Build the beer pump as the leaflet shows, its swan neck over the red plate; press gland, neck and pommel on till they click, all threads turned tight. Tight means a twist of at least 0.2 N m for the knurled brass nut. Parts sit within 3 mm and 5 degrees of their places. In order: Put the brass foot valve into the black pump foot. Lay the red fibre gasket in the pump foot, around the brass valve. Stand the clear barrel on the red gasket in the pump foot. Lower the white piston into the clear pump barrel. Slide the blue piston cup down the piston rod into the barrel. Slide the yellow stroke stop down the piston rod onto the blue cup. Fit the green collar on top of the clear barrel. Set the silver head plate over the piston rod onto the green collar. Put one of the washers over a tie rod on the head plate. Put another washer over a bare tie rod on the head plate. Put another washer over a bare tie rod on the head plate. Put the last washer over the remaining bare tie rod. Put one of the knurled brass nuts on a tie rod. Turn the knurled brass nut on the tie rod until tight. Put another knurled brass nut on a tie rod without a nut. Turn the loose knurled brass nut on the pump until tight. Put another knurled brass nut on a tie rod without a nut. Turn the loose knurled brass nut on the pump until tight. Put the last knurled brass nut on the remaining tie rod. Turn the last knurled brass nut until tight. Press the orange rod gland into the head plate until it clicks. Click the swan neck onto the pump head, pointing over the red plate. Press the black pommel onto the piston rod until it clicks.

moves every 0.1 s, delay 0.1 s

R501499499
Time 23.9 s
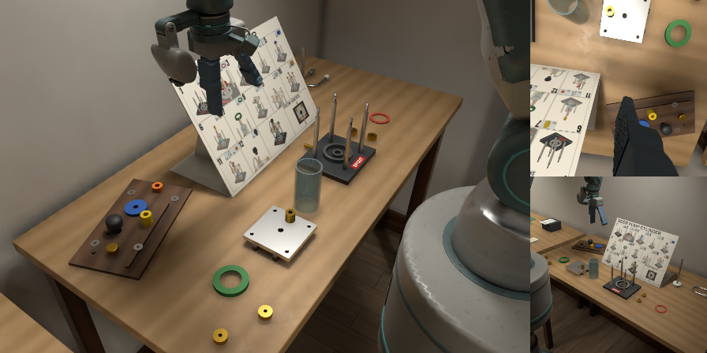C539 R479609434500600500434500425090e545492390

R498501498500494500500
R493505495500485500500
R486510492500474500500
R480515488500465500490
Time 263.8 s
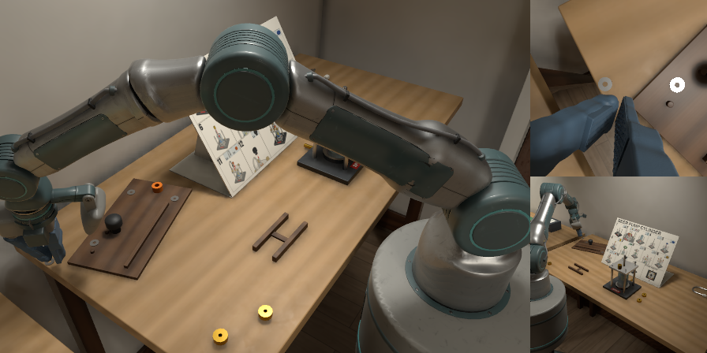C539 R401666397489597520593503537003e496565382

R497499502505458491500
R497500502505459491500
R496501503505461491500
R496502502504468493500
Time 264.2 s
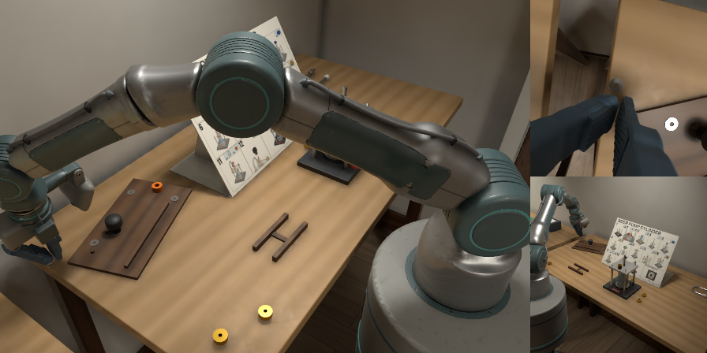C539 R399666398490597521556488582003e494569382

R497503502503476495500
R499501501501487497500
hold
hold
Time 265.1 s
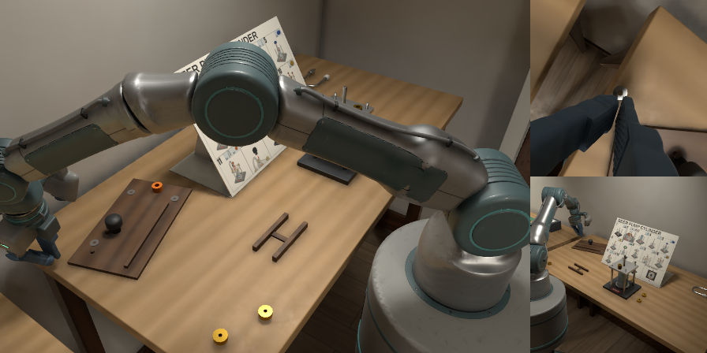C539 R396668399489596525536481591003e492573381

R487505506508501504500
R491506504506501503500
R497506501
R501502501
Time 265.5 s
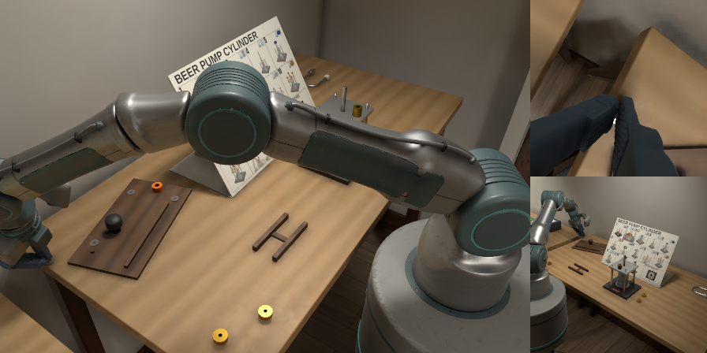C539 R391671401485593534538474589003e490577380

hold
hold
hold
R501499500
R501500500
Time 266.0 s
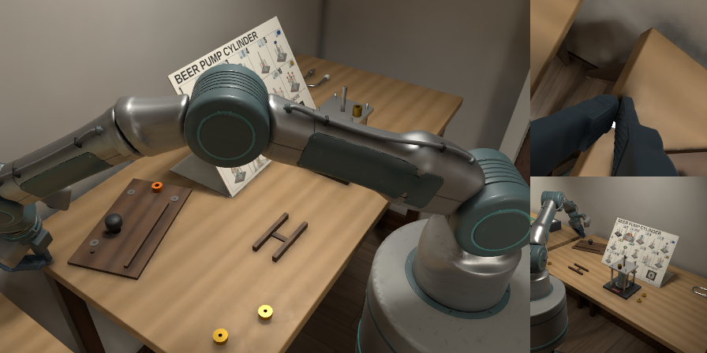C539 R391672401485593534538474589003e490577380

hold
R502501500
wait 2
R501500501
R501500502
R500500504
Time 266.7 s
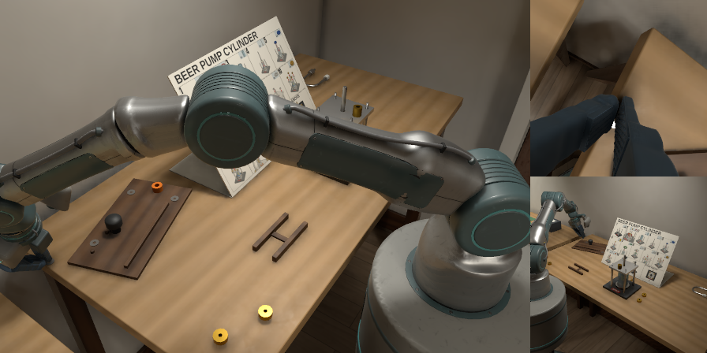C539 R391672401485593534538474589003e490578380

R500500504
R500500504
R500500504
R499500505
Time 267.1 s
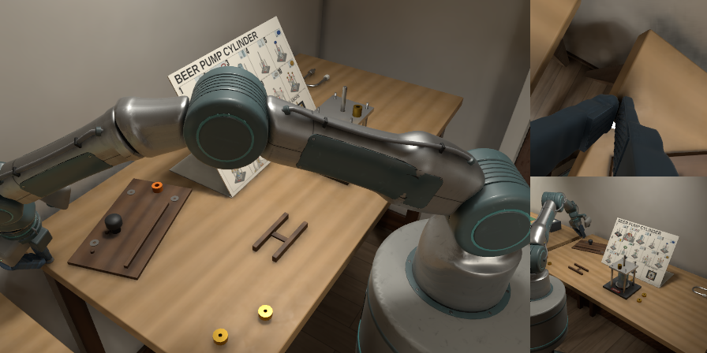C539 R390672403485593534538474589003e490579380

R499500505
R500500504
R500500504
R500500504
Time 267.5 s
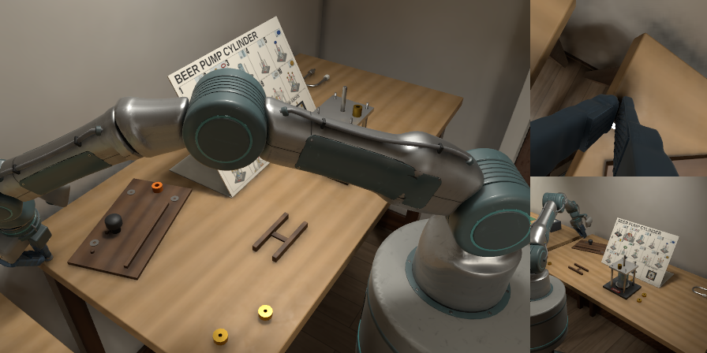C539 R390672404485593534538474589003e489580381

R500500504
R500500504
hold
hold
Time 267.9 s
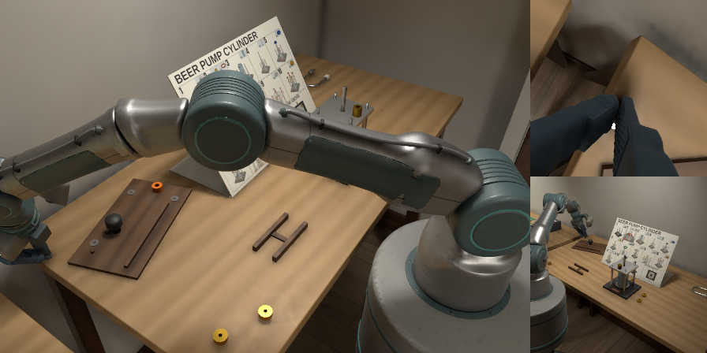C539 R389672405485593534538474589003e489581382

hold
R502496500
R503493500
R508490498497499499500
R514489496493499497500
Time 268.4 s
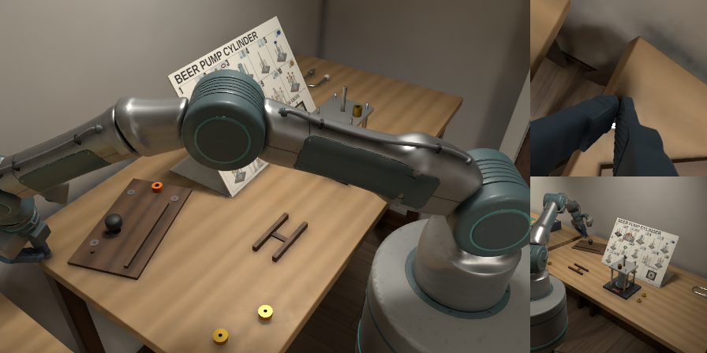C539 R389671405485593533538474589003e490578382

R517489495491499496500
R516491495492498496500
R510494496495499498500
R504497499498500499500
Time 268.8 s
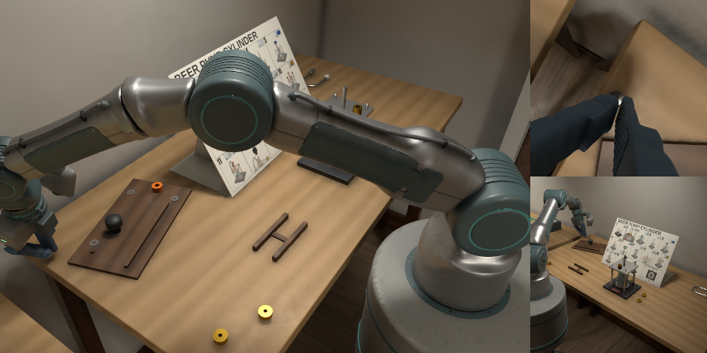C539 R395667403489597523535482592003e492573384

R502499500
hold
hold
R496500502503500502500
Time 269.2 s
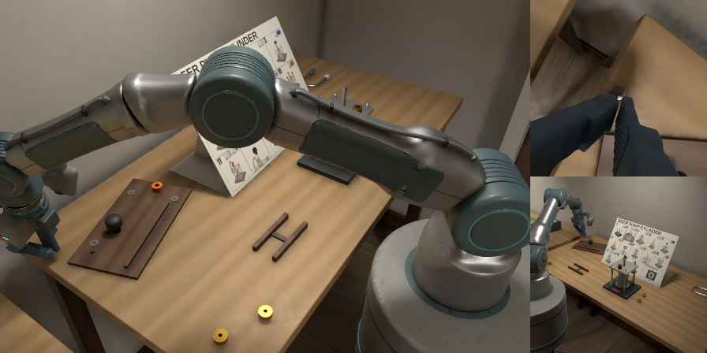C539 R395668403490597522535483592003e492573385

R490503503506501503500
R486506503508501504500
R487506504508501504500
R492505503506501503500
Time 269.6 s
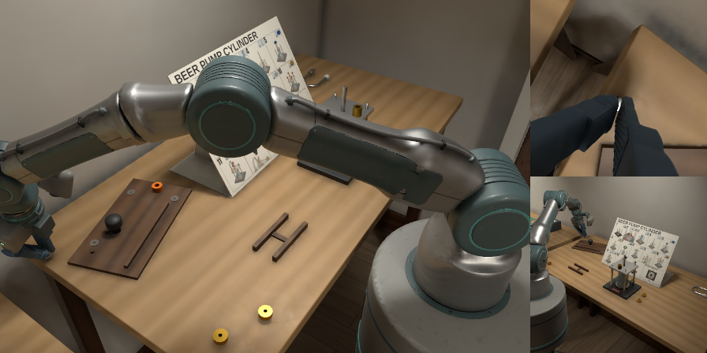C539 R391670405486594530537477590003e490578382

R497505502
R501503500501500501500
R502501500
hold
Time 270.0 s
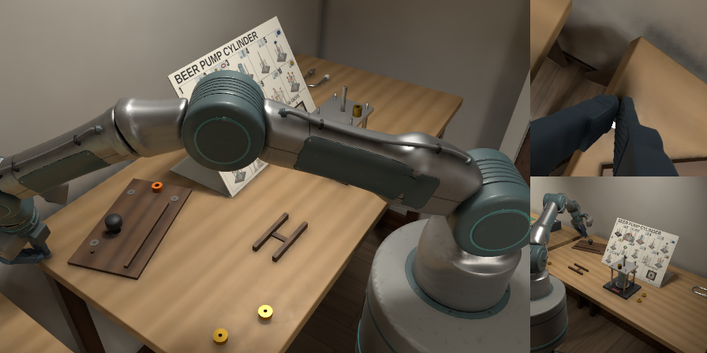C539 R389672405485593534538474589003e489580382

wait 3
R502500500
hold
R502501500
hold
hold
R501501502
R500501503
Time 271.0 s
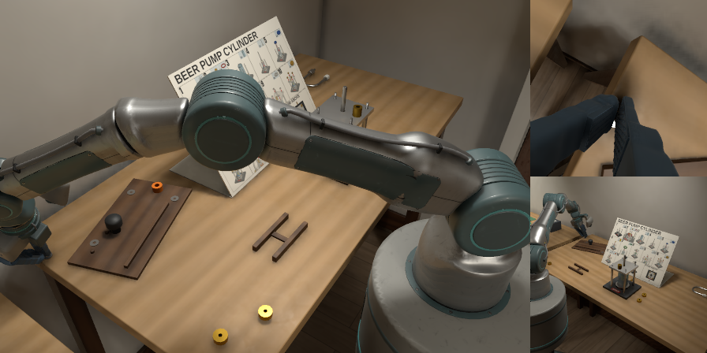C539 R389672405484593534538474589003e489580382

R500501504
R500500505
R500500505
R499500505
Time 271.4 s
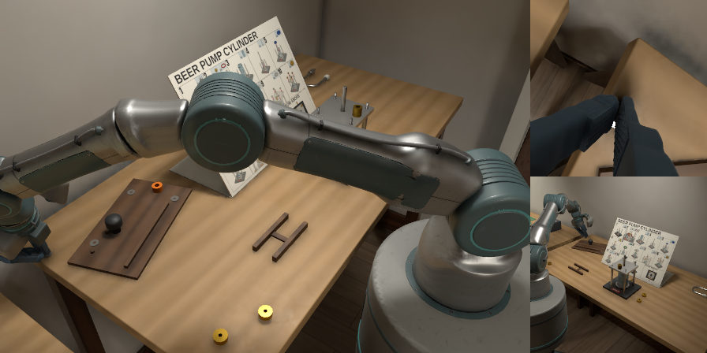C539 R388672407485593534538474589003e489582382

R500500504
R500500504
R500500504
R500500505
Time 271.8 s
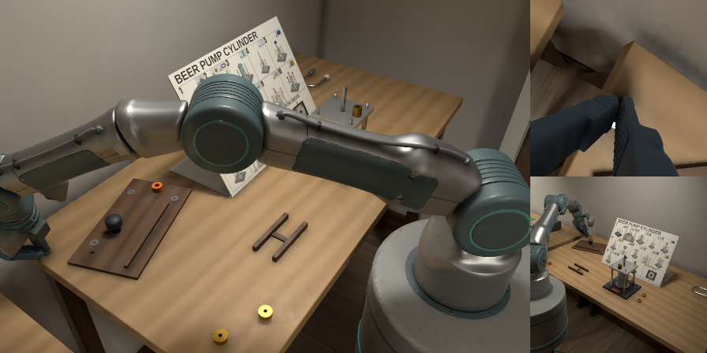C539 R387672408485593534538474589003e488583383

R500500504
R500500504
hold
hold
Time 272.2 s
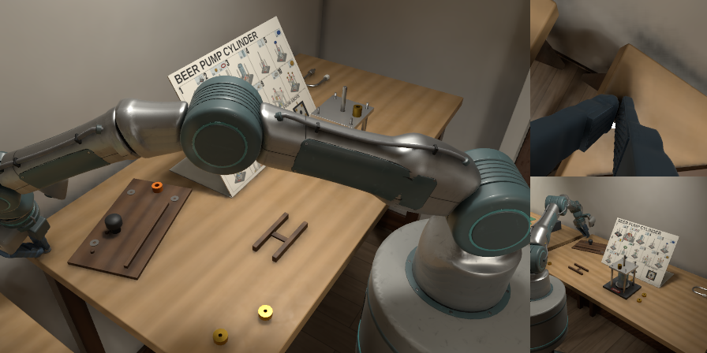C539 R387672409485593534538474589003e488584384

hold
R501496500
R502493500
R507490498497499499500
R514488496493499497500
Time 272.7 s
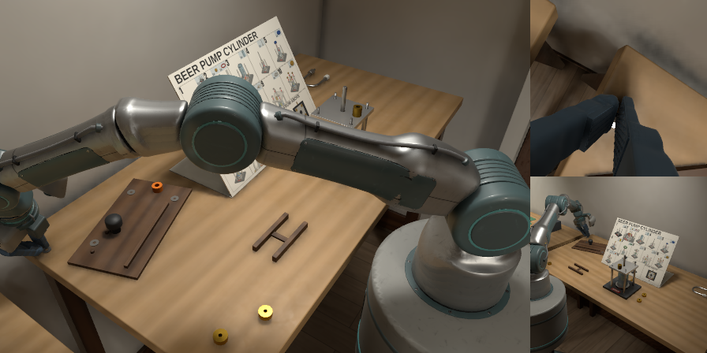C539 R388670409485593532538475589003e489582384

R517489495491499496500
R516492495491498496500
R510495496
R504497498498500499500
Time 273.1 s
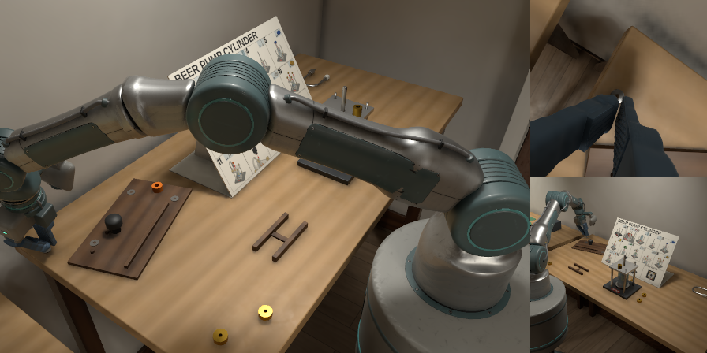C539 R393667407489597522535483592003e491576387

R501498499
hold
R501499501
R497501502503503501500
